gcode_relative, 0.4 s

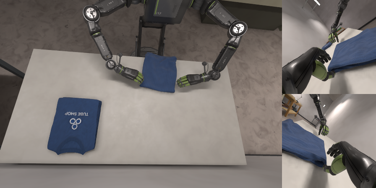R 515 -171 870, 16 51 -84, 25 80 54, 40, tips 15 19 124, 21 75 125, 4 74 125, -13 75 122, -28 77 109. L 531 143 872, 9 -54 -84, -12 83 -55, 40, tips 15 -19 124, 21 -75 125, 4 -74 125, -12 -75 122, -28 -77 109. Base. Camera 910 -241 1740, -31 10 -95, 1 100 10

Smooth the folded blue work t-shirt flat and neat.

T1 G91 G1 X2.0 Y14.4 Z-20.4 A3.6 B-1.2 C1.7 S40.4
T2 G91 G1 X2.7 Y-16.0 Z-19.2 A-3.6 B-0.2 C-2.7 S40.7
